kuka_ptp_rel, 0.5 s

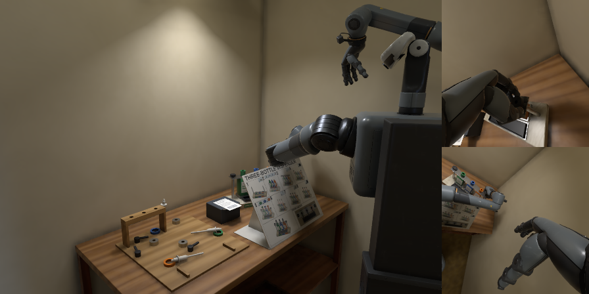R joints 143 30 -81 62 -69 104 -149, 386 116 641, -7 -39 -92, 89 39 -23, 96, tips 17 -13 122, 29 106 123, 6 107 125, -18 107 121. L joints 41 47 -36 75 23 -98 98, 652 437 172, 0 1 -100, -20 -98 -1, 22, tips 17 -29 123, 25 -68 124, 6 -67 124, -13 -42 57. Torso joints 740. Base. Camera -967 267 653, 93 29 -23, 29 -96 -1

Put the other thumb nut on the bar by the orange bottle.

L: PTP_REL {A1 -0.24, A2 -0.32, A3 -0.21, A4 -0.43, A5 -0.25, A6 0.54, A7 0.23}
L: GRIP(7.1)
